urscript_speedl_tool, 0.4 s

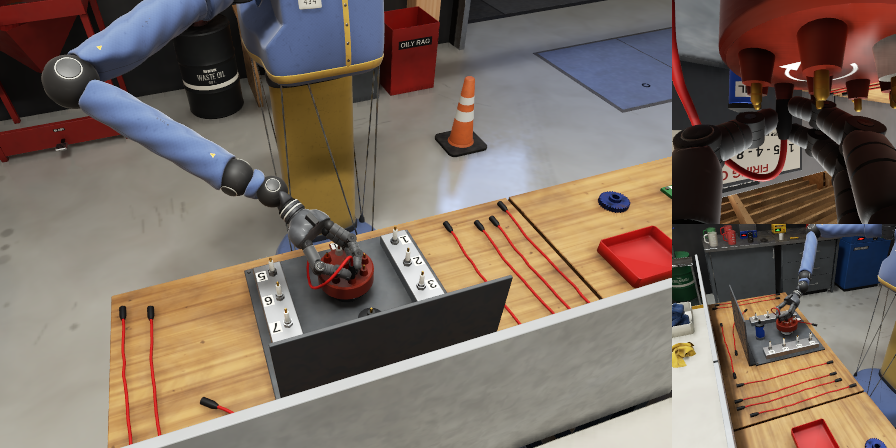R -5 863 799, 69 43 -58, 66 -5 75, 7, tips 0 -17 175, 15 13 178, -15 13 177. Base. Camera 1003, -3 67 74, 100 4 0

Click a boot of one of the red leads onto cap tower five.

speedl(in_tool([-0.006, 0.000, -0.003, 0.00, 0.00, 0.00]), a=5)
rq_move(255)
set_thumb([0.000, 0.000, 0.000])
set_index([0.000, 0.000, 0.000])
set_middle([0.000, 0.000, 0.000])
set_base([0.000, 0.000, 0.000])
